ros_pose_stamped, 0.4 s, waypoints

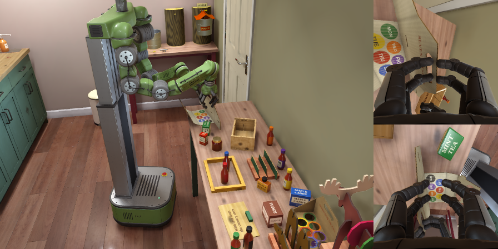R 500 -61 978, -6 16 -99, -93 -36 0, 24, tips 18 -20 147, 18 20 147, -18 19 147, -18 -20 147. L 499 83 988, 66 25 -71, 66 26 70, 4, tips 18 8 125, 18 -12 133, -18 -12 133, -18 9 126. Base. Camera 567 -1768 1879, -10 85 -52, 99 9 -4
right_pose: {position: {x: 0.5002, y: -0.0613, z: 0.9781}, orientation: {x: -0.823, y: 0.561, z: 0.071, w: 0.049}}
right_gripper: {position: 0.0236}
right_thumb: {thumb_x: 0.0181, thumb_y: -0.0197, thumb_z: 0.1468}
right_index: {index_x: 0.0184, index_y: 0.0199, index_z: 0.1465}
right_middle: {middle_x: -0.0184, middle_y: 0.0193, middle_z: 0.1469}
right_ring: {ring_x: -0.0184, ring_y: -0.0196, ring_z: 0.1469}
left_pose: {position: {x: 0.4992, y: 0.0834, z: 0.9883}, orientation: {x: 0.524, y: 0.763, z: 0.311, w: 0.217}}
left_gripper: {position: 0.0041}
left_thumb: {thumb_x: 0.0184, thumb_y: 0.0081, thumb_z: 0.1248}
left_index: {index_x: 0.0184, index_y: -0.0120, index_z: 0.1327}
left_middle: {middle_x: -0.0184, middle_y: -0.0121, middle_z: 0.1329}
left_ring: {ring_x: -0.0184, ring_y: 0.0087, ring_z: 0.1257}
base: {forward: 0.0000, left: 0.0000, turn_left: 0.000}

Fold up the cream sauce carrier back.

right_pose: {position: {x: 0.5395, y: -0.0456, z: 0.9692}, orientation: {x: -0.820, y: 0.566, z: 0.071, w: 0.049}}
right_gripper: {position: 0.0237}
right_thumb: {thumb_x: 0.0181, thumb_y: -0.0198, thumb_z: 0.1468}
right_index: {index_x: 0.0184, index_y: 0.0200, index_z: 0.1465}
right_middle: {middle_x: -0.0184, middle_y: 0.0196, middle_z: 0.1470}
right_ring: {ring_x: -0.0184, ring_y: -0.0198, ring_z: 0.1471}
left_pose: {position: {x: 0.4989, y: 0.0830, z: 0.9800}, orientation: {x: 0.525, y: 0.766, z: 0.303, w: 0.214}}
left_gripper: {position: 0.0000}
left_thumb: {thumb_x: 0.0184, thumb_y: 0.0080, thumb_z: 0.1308}
left_index: {index_x: 0.0184, index_y: 0.0069, index_z: 0.1147}
left_middle: {middle_x: -0.0184, middle_y: 0.0078, middle_z: 0.1139}
left_ring: {ring_x: -0.0184, ring_y: 0.0017, ring_z: 0.1287}
